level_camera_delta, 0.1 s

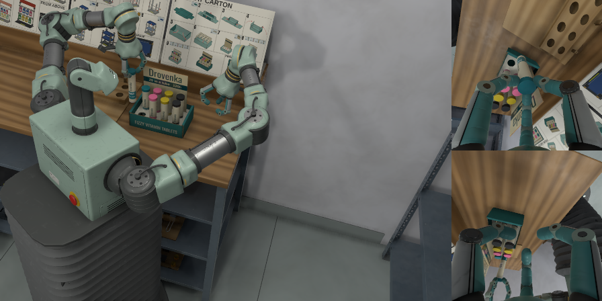R 68 1042 1356, -33 94 8, -48 -9 -87, 37, tips 0 -27 132, 23 13 133, -23 13 133. L -241 1006 1483, 4 99 16, -72 -8 69, 27, tips 0 21 146, 18 -11 146, -19 -11 146. Base. Camera 1232, 7 68 73, 99 -11 0

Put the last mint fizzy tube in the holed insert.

R500500500500500500501t500500501i500500500m499500501 L527507481500500500485t500487494i484508492m517511492 B500500500
